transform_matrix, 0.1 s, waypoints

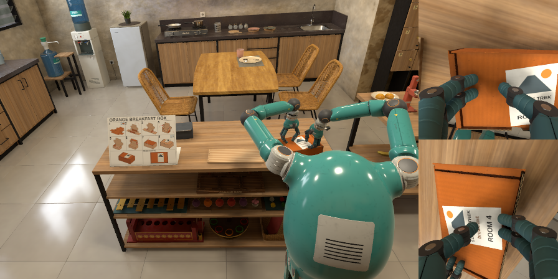R 540 76 900, 30 21 -93, -76 -54 -37, 27, tips 0 -23 145, 12 21 146, -12 22 146. L 559 189 896, 0 0 -100, 41 -91 0, 28, tips 0 23 145, 12 -22 146, -12 -22 147. Base. Camera -889 245 1813, 80 25 -54, 26 -96 -6
right matrix: 0.577 -0.759 0.302 0.540 -0.817 -0.536 0.212 0.076 0.001 -0.369 -0.930 0.900; gripper: 0.027; thumb: 0.000 -0.023 0.145; index: 0.012 0.021 0.146; middle: -0.012 0.022 0.146
left matrix: 0.911 0.411 0.002 0.559 0.411 -0.911 0.004 0.189 0.004 -0.002 -1.000 0.896; gripper: 0.028; thumb: 0.000 0.023 0.145; index: 0.012 -0.022 0.146; middle: -0.012 -0.022 0.147
base: 0.000 0.000 0.000

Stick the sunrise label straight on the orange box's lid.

right matrix: 0.576 -0.759 0.305 0.542 -0.818 -0.535 0.214 0.077 0.001 -0.372 -0.928 0.896; gripper: 0.029; index: 0.012 0.021 0.147; middle: -0.012 0.023 0.148
left matrix: 0.914 0.406 0.001 0.560 0.406 -0.914 0.002 0.188 0.001 -0.002 -1.000 0.888; gripper: 0.030; thumb: 0.000 0.023 0.146; index: 0.012 -0.023 0.147
base: 0.000 0.000 -0.001
